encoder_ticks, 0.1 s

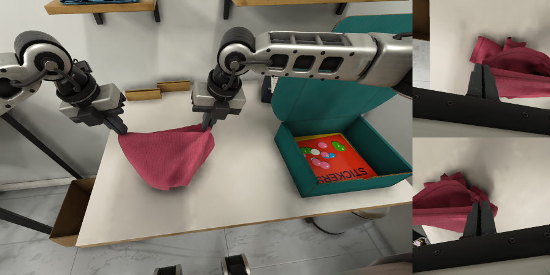R joints 87 34 -91 106 -96 74 73, 441 -59 909, 13 22 -97, 1 -97 -22, 4. L joints 65 46 -62 108 -103 91 53, 453 165 914, 12 -19 -97, -5 -98 19, 2. Torso joints 380. Base. Head -8 50. Camera 116 -11 1248, 64 -9 -77, -14 -99 0
3038,2437,1015,3258,952,2887,2877,4,2789,2573,1348,3272,875,3085,2656,2,380,0,0,2048,1957,2618

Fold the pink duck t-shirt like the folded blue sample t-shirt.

3056,2467,1030,3303,959,2897,2892,5,2791,2611,1372,3319,897,3084,2666,0,380,0,0,2048,1958,2618
